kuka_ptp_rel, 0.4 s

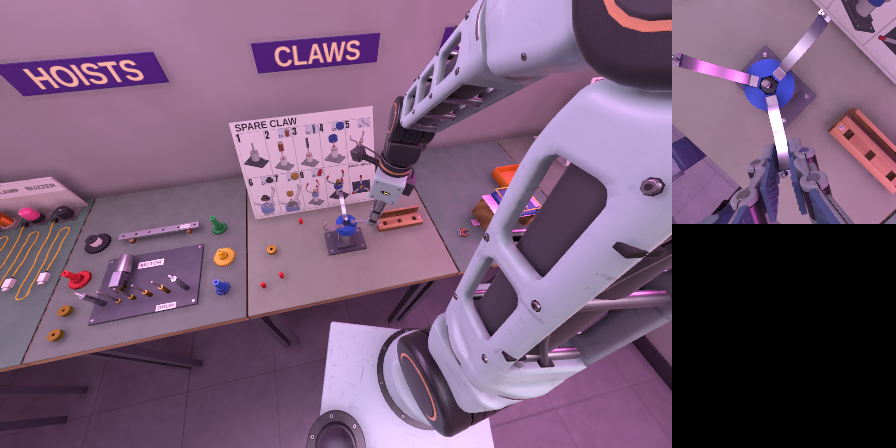R joints -26 6 -17 131 11 41 104, 366 87 1011, 2 10 -100, 98 -22 0, 11. Torso joints 395. Camera -9 143 1519, 56 6 -83, 11 -99 0

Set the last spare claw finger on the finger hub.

PTP_REL {A1 -0.96, A2 0.91, A3 0.05, A4 -0.31, A5 -1.94, A6 -0.13, A7 2.41}
GRIP(0.2)
